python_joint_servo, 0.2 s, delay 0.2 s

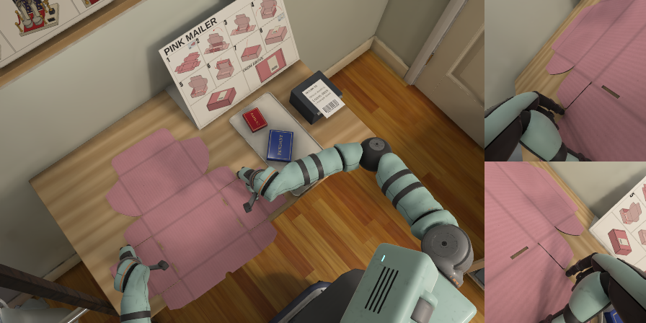R joints 77 35 -66 94 76 -101 109, 555 -42 875, -11 2 -99, 99 -7 -11, 50, tips 13 -3 104, 13 83 105, 5 36 62. L joints 51 66 -39 91 83 -76 50, 584 343 875, -11 1 -99, -99 7 11, 50, tips 13 3 104, 12 -84 105, 5 -36 62. Torso joints 217. Base. Camera 217 257 2222, 28 -23 -93, -64 -77 0
right.servo_j([1.348, 0.610, -1.160, 1.638, 1.330, -1.755, 1.909])
right.gripper.move(0.050)
right.move_thumb(0.013, -0.003, 0.104)
right.move_index(0.013, 0.083, 0.105)
right.move_middle(0.005, 0.036, 0.062)
left.servo_j([0.895, 1.154, -0.688, 1.581, 1.444, -1.326, 0.870])
left.gripper.move(0.050)
left.move_thumb(0.013, 0.003, 0.104)
left.move_index(0.012, -0.084, 0.105)
left.move_middle(0.005, -0.036, 0.062)
torso.move(0.217)
base.move(0.000, 0.000, 0.000)

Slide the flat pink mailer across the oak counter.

right.servo_j([1.333, 0.663, -1.199, 1.847, 1.404, -1.897, 2.150])
right.gripper.move(0.047)
right.move_thumb(0.013, -0.003, 0.105)
right.move_index(0.013, 0.077, 0.106)
right.move_middle(0.005, 0.036, 0.063)
left.servo_j([0.810, 1.241, -0.670, 1.742, 1.455, -1.304, 0.907])
left.gripper.move(0.047)
left.move_index(0.013, -0.077, 0.106)
